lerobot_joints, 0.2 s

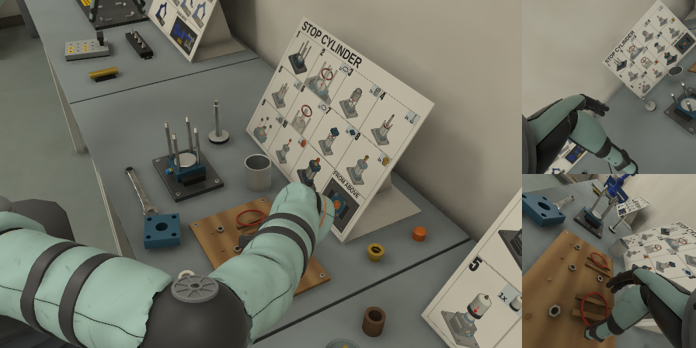R joints 90 80 -90 106 125 -41 -23, 522 -220 45, 0 1 -100, 44 90 0, 67, tips 13 0 105, 20 79 105, 5 79 105. L joints 90 102 -33 130 133 -108 92, 415 276 313, 0 0 -100, -100 0 0, 81, tips 13 10 103, 18 -89 104, 3 -90 105. Torso joints 165. Camera 221 -711 687, 36 68 -64, 88 -47 0
{"right_j1.pos": 90.3, "right_j2.pos": 80.5, "right_j3.pos": -90.1, "right_j4.pos": 105.9, "right_j5.pos": 125.4, "right_j6.pos": -40.8, "right_j7.pos": -22.9, "right_grip.pos": 83, "right_thumb_x.pos": 13.0, "right_thumb_y.pos": -0.4, "right_thumb_z.pos": 104.6, "right_index_x.pos": 20.5, "right_index_y.pos": 79.2, "right_index_z.pos": 105.3, "right_middle_x.pos": 5.2, "right_middle_y.pos": 78.9, "right_middle_z.pos": 105.2, "left_j1.pos": 89.6, "left_j2.pos": 101.6, "left_j3.pos": -33.3, "left_j4.pos": 129.8, "left_j5.pos": 132.5, "left_j6.pos": -108.4, "left_j7.pos": 91.6, "left_grip.pos": 100, "left_thumb_x.pos": 12.7, "left_thumb_y.pos": 10.4, "left_thumb_z.pos": 103.3, "left_index_x.pos": 17.8, "left_index_y.pos": -89.1, "left_index_z.pos": 104.3, "left_middle_x.pos": 3.4, "left_middle_y.pos": -89.5, "left_middle_z.pos": 105.2, "t1.pos": 165.5}

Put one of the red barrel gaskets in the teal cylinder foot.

{"right_j1.pos": 88.9, "right_j2.pos": 79.6, "right_j3.pos": -90.2, "right_j4.pos": 105.4, "right_j5.pos": 124.3, "right_j6.pos": -39.5, "right_j7.pos": -23.6, "right_grip.pos": 83, "right_thumb_x.pos": 13.0, "right_thumb_y.pos": -0.4, "right_thumb_z.pos": 104.5, "right_index_x.pos": 20.6, "right_index_y.pos": 79.3, "right_index_z.pos": 105.3, "right_middle_x.pos": 5.2, "right_middle_y.pos": 79.0, "right_middle_z.pos": 105.2, "left_j1.pos": 89.6, "left_j2.pos": 101.6, "left_j3.pos": -33.3, "left_j4.pos": 129.8, "left_j5.pos": 132.5, "left_j6.pos": -108.4, "left_j7.pos": 91.6, "left_grip.pos": 100, "left_thumb_x.pos": 12.7, "left_thumb_y.pos": 10.4, "left_thumb_z.pos": 103.3, "left_index_x.pos": 17.8, "left_index_y.pos": -89.1, "left_index_z.pos": 104.3, "left_middle_x.pos": 3.4, "left_middle_y.pos": -89.5, "left_middle_z.pos": 105.2, "t1.pos": 165.5}
